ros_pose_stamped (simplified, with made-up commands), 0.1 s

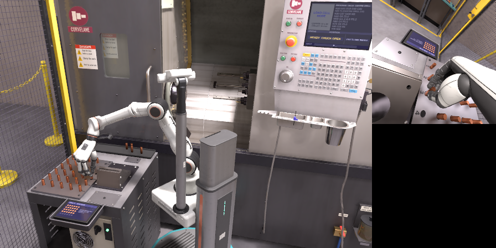R 459 425 909, 2 -8 -100, -35 93 -8, 5, tips 21 53 176, 33 78 178, 8 80 178, -15 61 79, -31 59 72. Base. Camera -1005 972 1863, 68 -61 -40, -66 -75 1
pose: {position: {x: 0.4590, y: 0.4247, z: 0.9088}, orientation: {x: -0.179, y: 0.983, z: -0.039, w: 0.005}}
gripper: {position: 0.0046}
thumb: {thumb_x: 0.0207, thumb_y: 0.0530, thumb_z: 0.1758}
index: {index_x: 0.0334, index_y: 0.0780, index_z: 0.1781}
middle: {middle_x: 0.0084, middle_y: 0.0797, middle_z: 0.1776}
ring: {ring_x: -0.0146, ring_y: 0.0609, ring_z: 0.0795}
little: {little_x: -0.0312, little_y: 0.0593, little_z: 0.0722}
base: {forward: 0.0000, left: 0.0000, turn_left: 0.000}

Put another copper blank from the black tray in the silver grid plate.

pose: {position: {x: 0.4587, y: 0.4264, z: 0.9048}, orientation: {x: -0.179, y: 0.983, z: -0.039, w: 0.005}}
gripper: {position: 0.0000}
thumb: {thumb_x: 0.0212, thumb_y: 0.0661, thumb_z: 0.1713}
index: {index_x: 0.0318, index_y: 0.0714, index_z: 0.1758}
middle: {middle_x: 0.0080, middle_y: 0.0728, middle_z: 0.1748}
ring: {ring_x: -0.0149, ring_y: 0.0613, ring_z: 0.0791}
little: {little_x: -0.0305, little_y: 0.0592, little_z: 0.0722}
